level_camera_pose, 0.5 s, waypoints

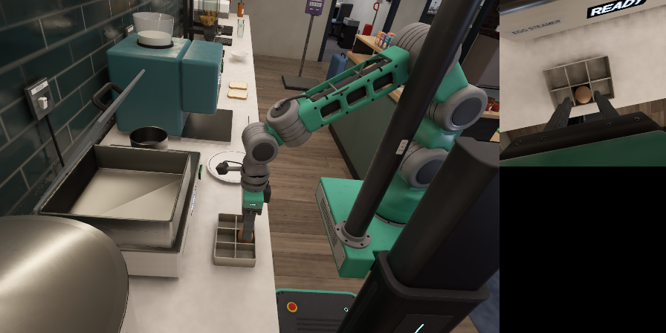R 61 588 556, 0 100 0, -2 0 100, 53. Camera 1539, 7 57 82, 99 -12 0
R515647389500600500498500600053

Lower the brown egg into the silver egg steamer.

R515654389500600500498500600055
